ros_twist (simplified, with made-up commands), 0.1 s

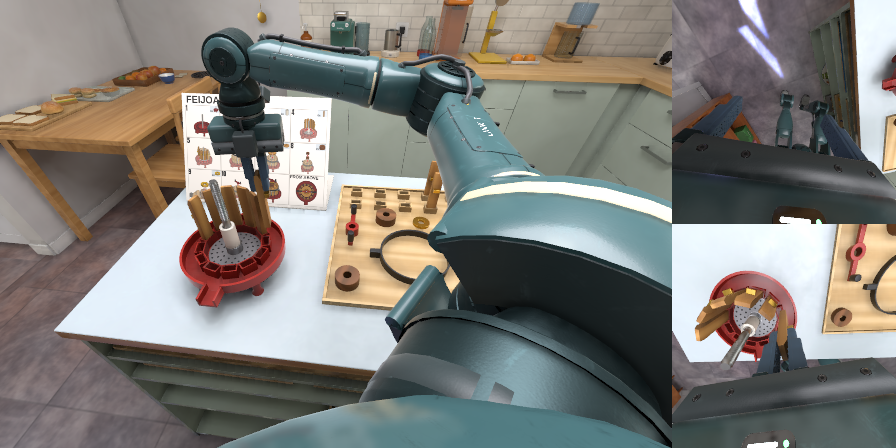R 484 -317 218, 0 -1 -100, -70 -71 1, 11. L 413 225 341, 0 0 -100, 0 -100 0, 110. Base. Head -50 41. Camera 84 -64 511, 49 -58 -66, -76 -65 0

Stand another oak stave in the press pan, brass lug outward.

right_twist: {linear: {x: 0.007, y: 0.032, z: -0.075}, angular: {x: -0.01, y: 0.01, z: 0.07}}
right_gripper: {position: 0.007}
left_twist: {linear: {x: 0.000, y: 0.000, z: 0.000}, angular: {x: 0.00, y: 0.00, z: 0.00}}
left_gripper: {position: 0.110}
cmd_vel: {linear: {x: 0.000, y: 0.000}, angular: {z: 0.00}}
head: {pan: 0.00, tilt: 0.00}
